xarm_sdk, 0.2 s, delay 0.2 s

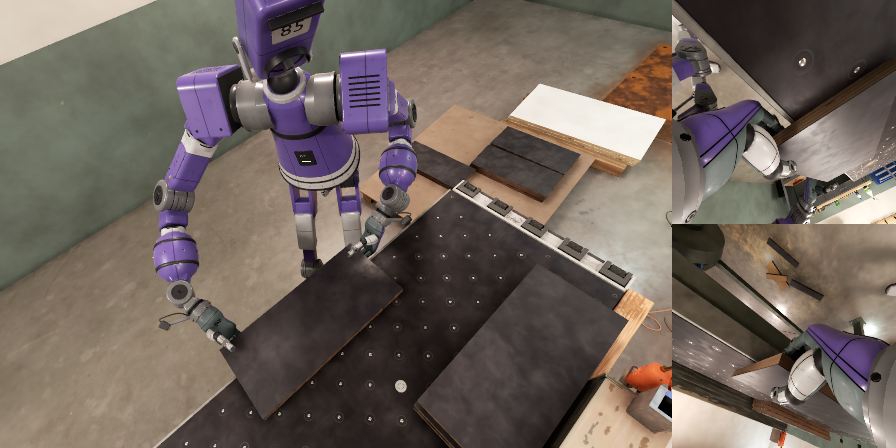R 535 -171 12, 57 80 18, 4 19 -98, 40, tips 15 20 124, 21 75 125, 4 75 125, -12 73 121. L 257 120 11, 70 -71 9, -6 6 100, 33, tips 15 -24 124, 21 -71 126, 4 -72 125, -12 -72 122. Camera 774 224 878, -59 -15 -79, -6 99 -13
right.set_servo_cartesian([534.8, -171.3, 12.1, -79.6, 4.4, -34.8])
right.set_gripper_position(353)
right.move_thumb(14.9, 19.9, 124.3)
right.move_index(21.2, 74.5, 125.5)
right.move_middle(4.2, 74.9, 125.3)
right.move_ring(-12.3, 73.4, 121.5)
left.set_servo_cartesian([256.7, 119.6, 11.4, 85.0, -0.1, 44.4])
left.set_gripper_position(290)
left.move_thumb(15.0, -23.6, 124.3)
left.move_index(20.9, -70.9, 125.7)
left.move_middle(4.2, -71.7, 125.2)
left.move_ring(-12.3, -71.8, 121.6)

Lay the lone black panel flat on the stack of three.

right.set_servo_cartesian([544.0, -161.7, 11.5, -79.8, 4.4, -34.8])
right.set_gripper_position(320)
right.move_thumb(15.4, 20.8, 124.5)
right.move_index(21.2, 72.5, 125.5)
right.move_middle(4.2, 72.7, 124.8)
right.move_ring(-12.3, 73.9, 121.5)
left.set_servo_cartesian([256.4, 119.5, 11.1, 85.0, -0.1, 44.4])
left.set_gripper_position(301)
left.move_thumb(14.9, -22.5, 124.4)
left.move_index(20.9, -71.5, 125.8)
left.move_middle(4.2, -71.6, 125.0)
left.move_ring(-12.4, -71.6, 121.7)
